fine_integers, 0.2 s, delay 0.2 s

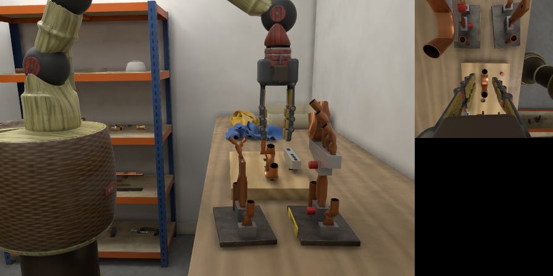R 703 -67 171, 0 -1 -100, -98 -18 0, 44. Camera 691 -920 345, -18 96 -22, 98 18 -2
70264,-6712,17067,24070,-20022,146,4355

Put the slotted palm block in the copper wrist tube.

74178,4424,15027,23767,-20600,229,4355
